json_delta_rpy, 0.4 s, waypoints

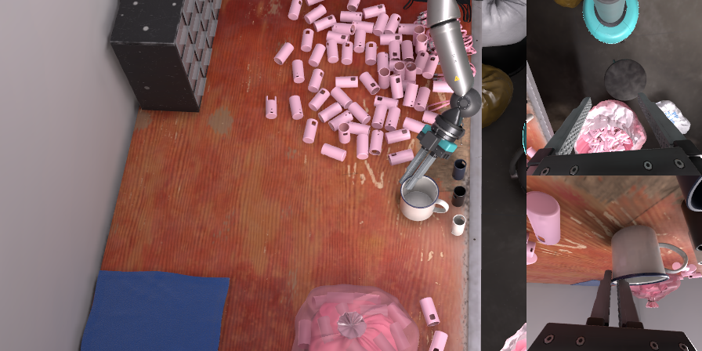R 409 -526 73, 61 -51 -60, 70 70 12, 9. L 339 -8 231, 0 0 -100, 0 100 0, 80. Camera 1262 -553 1720, -45 -17 -88, -13 98 -12

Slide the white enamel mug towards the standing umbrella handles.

{"right": {"position": {"x": -0.2, "y": -0.2, "z": 0.0}, "rotation": {"roll": -0.2, "pitch": 0.8, "yaw": -0.3}, "grip": 0.25}, "left": {"position": {"x": 0.1, "y": -0.1, "z": 0.2}}}
